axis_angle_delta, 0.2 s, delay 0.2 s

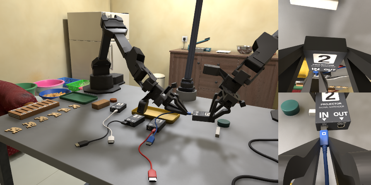R 340 75 842, -7 80 -60, 99 12 4, 10. L 341 164 850, 10 -50 -86, 99 14 3, 44. Camera 1028 235 1122, -86 -42 -29, -44 90 1

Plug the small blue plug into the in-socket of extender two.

right position: 0.1 0.0 0.2; rotation: 0.83 -0.23 0.51 0.7; gripper: 0.5
left position: 0.0 -0.1 0.1; rotation: -0.95 0.28 -0.09 0.6; gripper: 4.0
